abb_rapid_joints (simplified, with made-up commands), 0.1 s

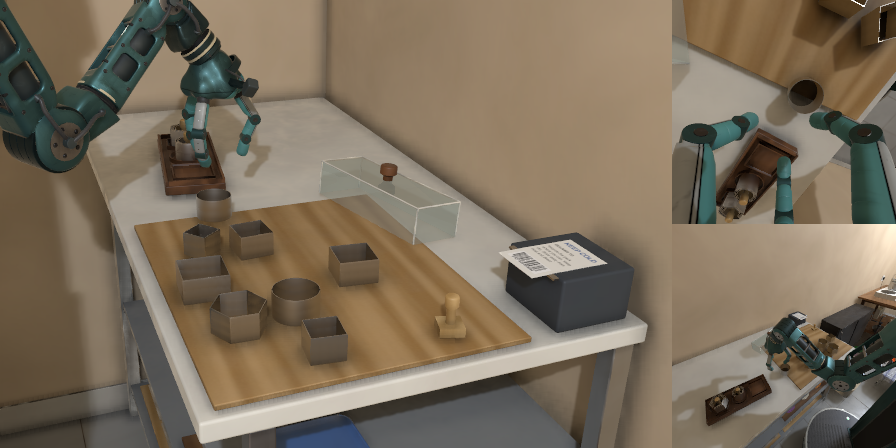R joints 14 18 114 -23 -97 -153, 474 -140 105, 1 0 -100, -64 77 -1, 69, tips 0 -43 153, 37 21 152, -37 21 153. Torso joints 667. Camera -629 -808 541, 85 35 -40, 39 -92 2
MoveAbsJ [13.8,17.9,113.7,-22.5,-96.6,-153.2], v10, fine, tool0;
g_MoveTo 68.7;
Set_thumb [0.0,-42.7,152.6];
Set_index [36.9,21.3,152.2];
Set_middle [-37.0,21.3,153.0];
Set_torso [666.8];

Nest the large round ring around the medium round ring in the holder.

MoveAbsJ [18.0,12.8,117.4,-21.3,-95.3,-154.2], v300, fine, tool0;
g_MoveTo 69.0;
Set_thumb [0.0,-42.8,152.6];
Set_index [37.1,21.6,152.2];
Set_middle [-37.2,21.3,153.0];
